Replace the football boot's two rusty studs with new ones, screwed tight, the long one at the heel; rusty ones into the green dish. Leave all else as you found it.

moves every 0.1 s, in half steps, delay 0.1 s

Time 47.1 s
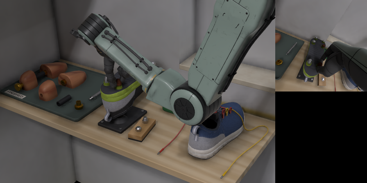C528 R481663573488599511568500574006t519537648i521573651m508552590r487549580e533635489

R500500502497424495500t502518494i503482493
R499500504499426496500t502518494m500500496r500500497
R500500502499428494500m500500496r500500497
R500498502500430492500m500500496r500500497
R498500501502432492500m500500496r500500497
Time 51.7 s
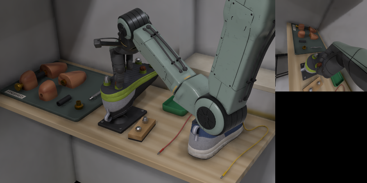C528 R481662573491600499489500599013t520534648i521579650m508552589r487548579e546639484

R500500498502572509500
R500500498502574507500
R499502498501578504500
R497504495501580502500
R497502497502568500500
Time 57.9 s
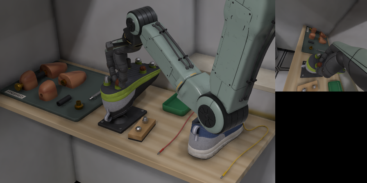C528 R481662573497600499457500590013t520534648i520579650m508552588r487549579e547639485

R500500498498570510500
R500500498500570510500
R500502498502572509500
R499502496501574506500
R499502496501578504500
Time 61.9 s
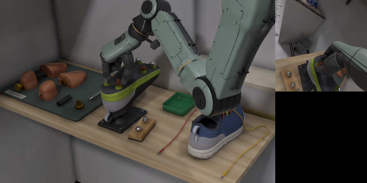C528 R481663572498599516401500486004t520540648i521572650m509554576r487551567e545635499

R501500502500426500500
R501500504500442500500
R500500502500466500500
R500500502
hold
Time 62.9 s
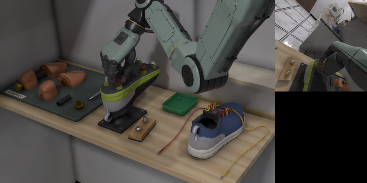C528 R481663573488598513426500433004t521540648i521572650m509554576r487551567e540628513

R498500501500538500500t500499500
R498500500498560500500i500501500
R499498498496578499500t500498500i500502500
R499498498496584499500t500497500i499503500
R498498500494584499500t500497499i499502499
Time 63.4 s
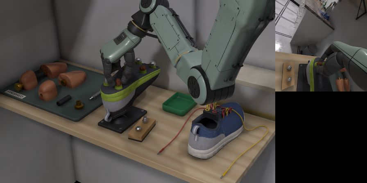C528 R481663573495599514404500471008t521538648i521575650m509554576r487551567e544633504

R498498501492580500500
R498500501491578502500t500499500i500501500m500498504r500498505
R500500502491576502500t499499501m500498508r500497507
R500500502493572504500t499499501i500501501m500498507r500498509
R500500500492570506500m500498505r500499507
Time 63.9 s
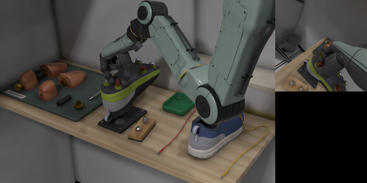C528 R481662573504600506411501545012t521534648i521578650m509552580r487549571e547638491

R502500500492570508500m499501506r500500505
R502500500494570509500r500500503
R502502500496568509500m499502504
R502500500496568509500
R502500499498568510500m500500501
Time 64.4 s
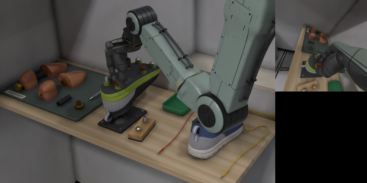C528 R481662573497600498457500591013t520534649i521579650m508552588r487548579e547639485

R500500498500570510500
R500502498500570510500
R500502498500572508500
R501502496501574506500
R499502496501578504500
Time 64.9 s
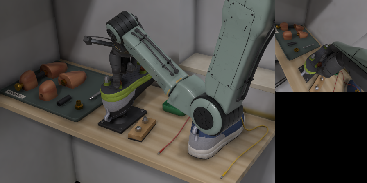C528 R481662573487599503523500597013t520534649i521579650m508552589r487548579e543638484

R497502497501580502500
R497502497502568500500
R499502498500550500500
R498502500498528500500
R500500500
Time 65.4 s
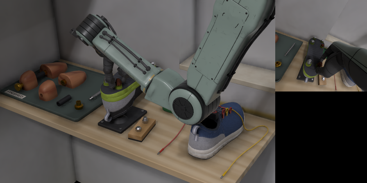C528 R481663573489598514577500564013t520534649i521579650m508552589r487548579e530634490

hold
hold
Rt500501500i500497500
R500500500500498500500t499505500i500494500
Rt500505500
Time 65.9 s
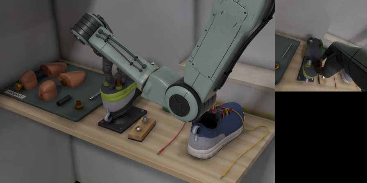C528 R481663573490599514580500561012t520534649i521577650m508552589r487548579e529633491

R500500500500498500500t500505500i501494500
Rt500504500i501494500
R500500500500494500500t500503499i501495498
R500500500500480500500t501510497i502489496m500500497r500500498
R500500502498460500500t502517494i503482493m500500496r500500496
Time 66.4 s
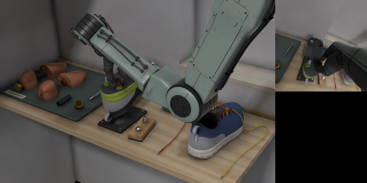C528 R481663573489599513577500564005t520539649i521572651m508552589r487548579e530634491

R501500502499440498500t502518494i503481493
R501500502499426498500t502518494i503480493m500500496r500500496
R501498502497422495500i503481493m500500496r500500497
R499498504498424493500m500500496r500500497
R500500502499428494500m500500496r500501497
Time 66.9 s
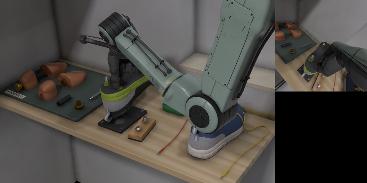C528 R481663573488599503525500597003t520540648i521571650m508553583r487548574e541638485

R500500502499430494500
R498498501502430492500m500500496r500501497
R498500501504430491500
R498500500504432491500m500501497r500501497
R498500500504432491500
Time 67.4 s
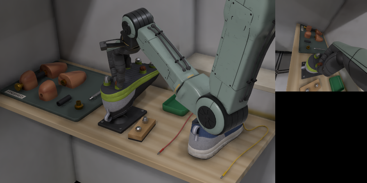C528 R481663573497600499459500591004t520539648i521571650m508553577r487550569e547639484

R500500500506432491500
R500500500508432492500r500501499
R500500500508430492500
R500500498508428494500
R500500498507432496500
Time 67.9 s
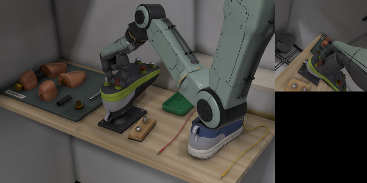C528 R480663573504600507412500547004t520540648i521571650m508554576r487551567e547638489

R502500500507444498500
R502500500504462499500
R501500502500482500500
hold
hold
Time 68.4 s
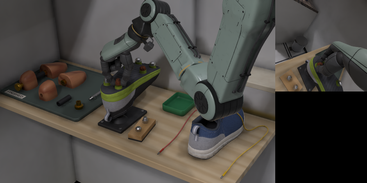C528 R480663573501599512401500512004t521539648i521571650m508554576r487551567e546636495

Rt500511497i502489497
R500500502500504500500t500502500i500498500
R500500502498518500500t500499500i500501500
R500500502496534499500
R500498502494552501500t500500499i500501499
R500496502491564504500t500499500
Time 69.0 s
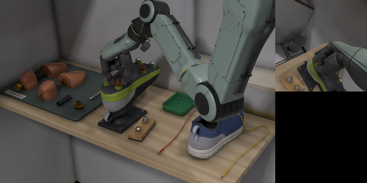C528 R481663573503599511403500525007t521538649i522573650m508554576r487551567e546637493

R501498502490570506500t500496500i499504500
R502500500490570506500t500495500i499506500m500501504r500498505
R502500500492568508500i499506500m500500505r500499506
R502500500494568509500t499499500i499503500m500496507r500499506
R502500500496568509500t499501500m500498507r500499507
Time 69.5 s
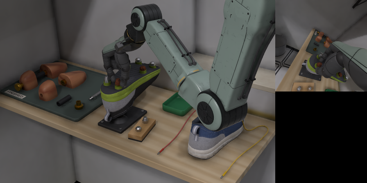C528 R481662573500600500437500578015t520532649i521579650m508554579r487550571e547639487

R502500500498566510500i500499500m500501505r500499506
R502500499498566510500m500502504r500499505
R500500498498568510500m500500503
R500500498500570508500m500500502
R500502498500570508500m500500502
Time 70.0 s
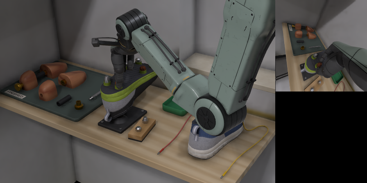C528 R481662573490599500496500600014t519533649i520579650m508553587r487548579e545639484

R499502498501572506500
R499502498503574505500
R499502498501562502500
R499502498500544500500
R499500498500524500500
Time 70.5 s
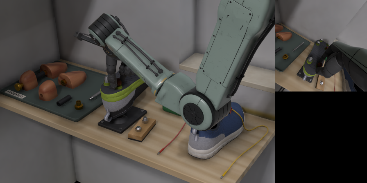C528 R481663573486599510558500581014t519533649i521579650m508553589r487548580e536636487

hold
hold
hold
Rt500501500i500499500
Rt500505500i500496500
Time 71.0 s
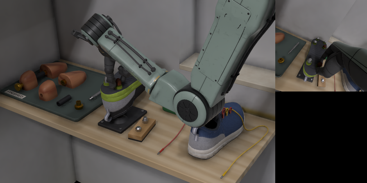C528 R481663573487599511566500575014t519533649i521579650m508553589r487548580e533635488

R500500500500498500500i500496500
Rt500504500i500495500
R502500500500498500500t500504500i501495500
R500500500500494500500t500504500i501495500
R500500502498480500500t500499500i500497500
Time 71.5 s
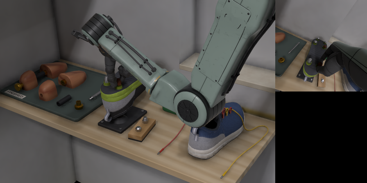C528 R481663573487599511565500576006t520538649i521573650m508553589r487548580e534636488

R500502502497464497500t501506498i501494498m500500499r500500499
R500500502495448488500t501513496i502487496m500500496r500500496
R497500503492438482500t501518494i503483493
R495500503493432478500i503484494m500500496r500500496
R495500503495430476500t501518494i503483494m500500496r500500497
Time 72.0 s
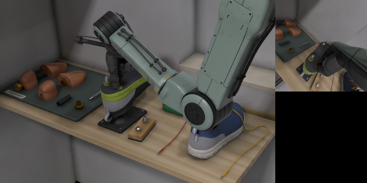C528 R481663573495600501526500596004t520540648i521571650m508553586r487548576e538637487

R496498501499430479500m500500496r500500497
R498498500502428482500m500500496r500501497
R498498500503430486500
R500498500504434491500m500500496r500501497
R500498498503440497500
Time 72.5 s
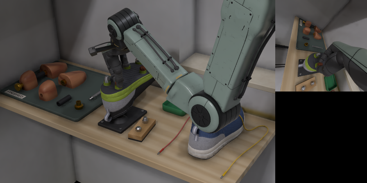C528 R480663573512599504461501592004t520539648i522571650m508553580r487549572e542638486

R502498500500448500500i502484495m500500497r500501497
R502498500500452500500m500501498
R502496500500454500500
R502496500500454502500m500501499r500501499
R503496503500452502500
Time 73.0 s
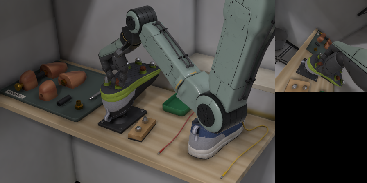C528 R480663573509599511422500563004t521539648i521571650m508554576r487551568e546639486

R503496503500452500500
R501496502500454500500
R503498503498454500500
R503498503498454500500
R502500500498460500500
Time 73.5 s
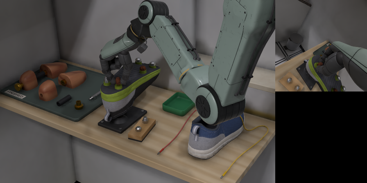C528 R481662573503599514403500522004t519540648i521571650m508554576r487551568e547637492

R500500500500470500500
R500498498500482500500
R500496498
R500494500
R500494500
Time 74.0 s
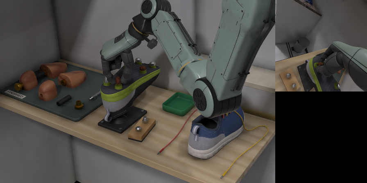C528 R481661573500599514400500503004t519540648i521571650m508554576r487551568e546636497

R500496500
R500498500
hold
hold
R500496500
R500490500
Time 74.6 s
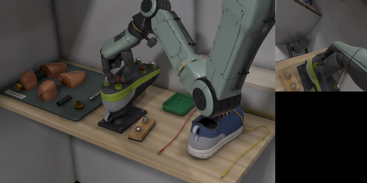C528 R481661573500599514400500503004t519540648i521571650m508554576r487551568e545636497

R502482500t504517495i503483494
R511474505
R535476519
R561482536
R585496549498500500500
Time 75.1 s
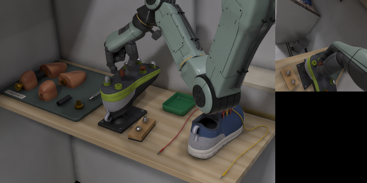C528 R486655576500599514400500503004t520540648i522572650m508554576r487551568e546635500

R598510555498498500500
R602526556496490499500
R599536557494484499500
R593546556492480498500
R587552550490478498500
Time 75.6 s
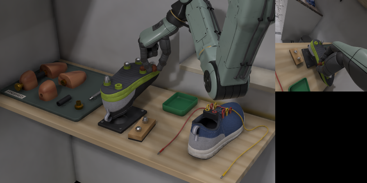C528 R512661591499599510400499494004t520540648i522571650m508554576r487551568e553632509

R572556542492478498500
R558558533493480496500
R547562528495482497500
R538566522495484497500
R527570515495486497500
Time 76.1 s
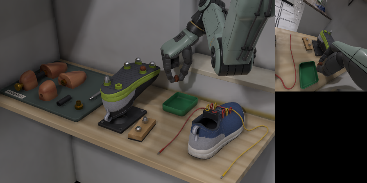C528 R530678601499600502403499475004t520540648i522571650m508554576r487551568e559623525

R516560510499490498500
R505542503500494498500
R500520500
R500506498500500500500
R500500500
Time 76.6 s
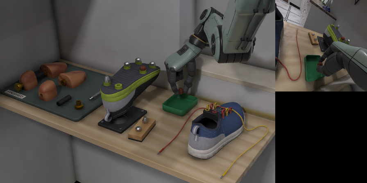C528 R533689602500600500405500468004t520540648i522571650m508554576r487551568e560617532

R500500500
hold
hold
R500510498
R502520499
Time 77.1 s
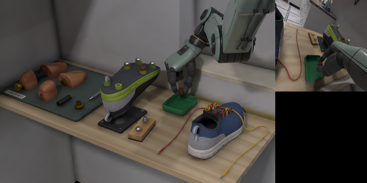C528 R533690602500600500405500469004t520540648i522571650m508554576r487551568e560617532

R504532499
R502540499
R500536498
R500524500
R500514500
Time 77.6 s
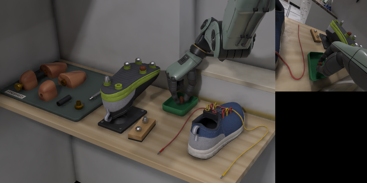C528 R533699602500600499405500469004t520540648i522571650m508554576r487551568e561615535

R500510500
hold
hold
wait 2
Rt502508498i501491497
R500500500500498500500t499500500i500499500
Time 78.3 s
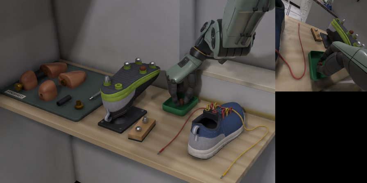C528 R533701602500600500405500469004t520540648i522571650m508554576r487551568e561614536

Rt500499500i500501500
R500498502
R500490500t501500500i500501500
R500478500500502500500t501499500i500501500
R500464498t500495500i499505500m500500501r500500501
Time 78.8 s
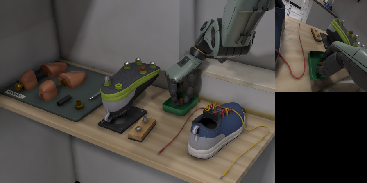C528 R533700602500600500405500468007t520538649i521574651m508554576r487551568e561614536

R500452498t500494500i499506499m500501504r500498505
R500460498t499496500i499504500m500498508r500499506
R500472500t500499500m500498509r500499506
Rt500501500r500499506
R498496500m499501504r500499505
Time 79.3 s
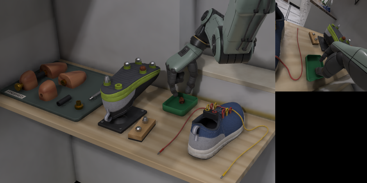C528 R534690602500600500405500469015t519533649i520579651m508553583r487550574e561618532

Rm499500503r500499504
R500500500m500500503
Rm500500502
Rt499495501i499506501
Rt499481503i498521502
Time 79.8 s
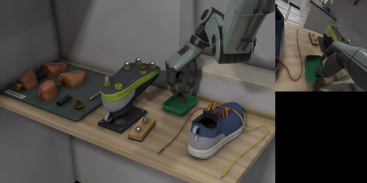C528 R533689602500600500405500469014t520533649i520579651m508552589r487549579e561618532

Rt500466501i499535500
Rt501462498i500536497
Rt501472496i501525496
hold
hold
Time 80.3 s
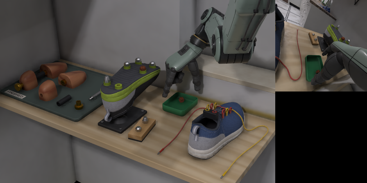C528 R533689602500600500405500469075t520493649i519621650m508553589r487549579e561618532

hold
Rt500499500
hold
hold
hold
R500492500500506500500t500502501i500498501
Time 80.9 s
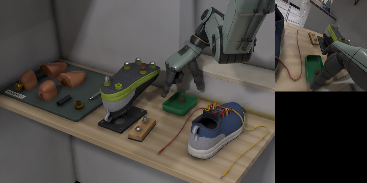C528 R533689602500600500405500469082t520487647i520623649m508553589r487549579e561618532

R500484500500512500500t500505501i500494501
R499478498500522500500t500508501i500491501
R499470498500532500500t500510501i500490500
R497466495500540500500t500510501i500490500
R496466493500544500500i500490499
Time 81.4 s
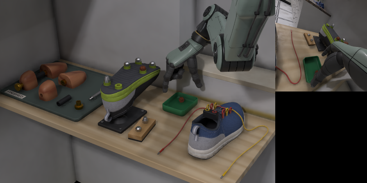C528 R533684602500600500401500485070t520494648i520613650m508553589r487549579e561622526

R493470488500546500500t500504499i500490497
R491472487500548500500t500503498i500490491
R489476485500548500500t500506499i501490486
R487482485500546500500t500508499i502491484
R484486482500546500500t500509495i502491489
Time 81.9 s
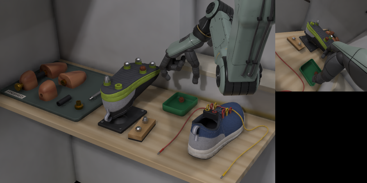C528 R531676599500600500404500529050t520505649i520595641m508553589r487549579e561632510

R484488482500548500500t500510488i501491495
R484490480500548500500t501511482i501491499
R482494479502546500500t502510485i501495500
R482498479502546500500t502510491i501497500
R483500477500546500500t501510497i500499500
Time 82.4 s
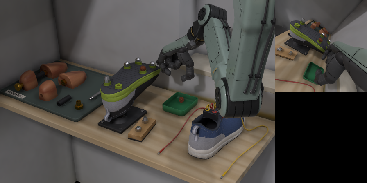C528 R527673594500600500426500568026t521522632i523581630m508553589r487549579e558638494

R483502477500548500500t500500502
R480504479500548500500t499499501i500495499m500500499r500500499
R479504478500546500500t500500499i500499500m500500501r500500501
R479506476500546498500t500506498i500501500
R479510474500548500500t501505498i500499499m500499500r500500499
